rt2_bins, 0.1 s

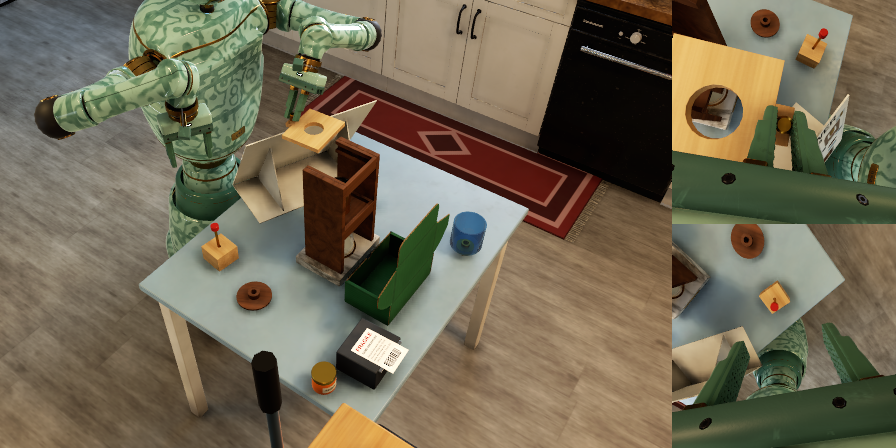R 377 -367 419, -1 0 -100, -48 -88 1, 72. L 415 -49 364, 4 -55 -84, -100 -9 1, 15. Base. Camera 1327 -1120 1402, -41 57 -72, 81 59 1

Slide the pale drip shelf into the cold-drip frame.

0 128 128 128 128 128 128 87 129 115 125 128 128 128 255 128 128 128
